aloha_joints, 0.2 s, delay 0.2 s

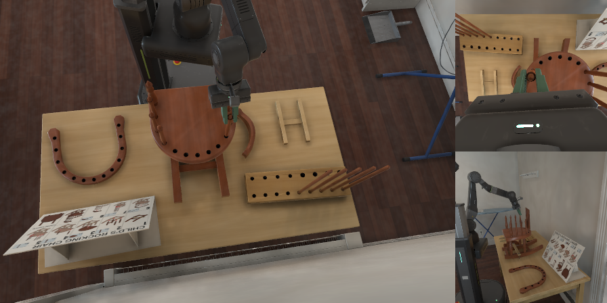R joints 60 22 90 -5 46 12, 254 -487 405, 14 -35 -93, -93 -36 0, 18. Torso joints 452. Base. Camera 231 -891 1303, 3 32 -95, 99 12 7
[1.041, 0.391, 1.564, -0.083, 0.808, 0.211, 0.16, 0.452, 0.000, 0.000, 0.000]

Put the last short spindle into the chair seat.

[1.040, 0.396, 1.569, -0.084, 0.798, 0.214, 0.00, 0.452, 0.000, 0.000, 0.000]
